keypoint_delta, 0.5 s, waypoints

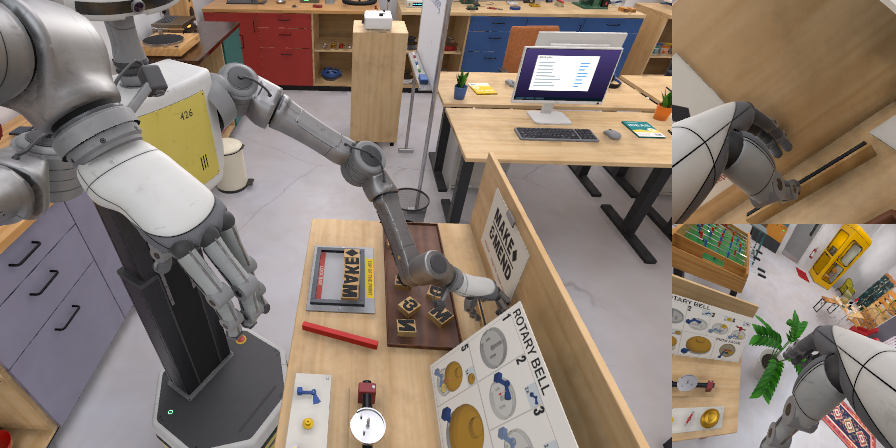R -128 293 274, 0 100 0, 84 0 -54, 104, tips 9 -10 133, 25 112 135, 7 113 135, -11 113 131. L 410 853 677, 37 93 -3, -92 37 8, 38, tips 14 -23 134, 26 -78 135, 7 -78 135, -11 -43 71. Base. Camera 1776, 0 62 78, 100 0 0

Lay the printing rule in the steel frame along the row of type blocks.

R501500500499500501499500501 L503520502507496499489504501t501495500i500505500m500505500r500500499 B500500500
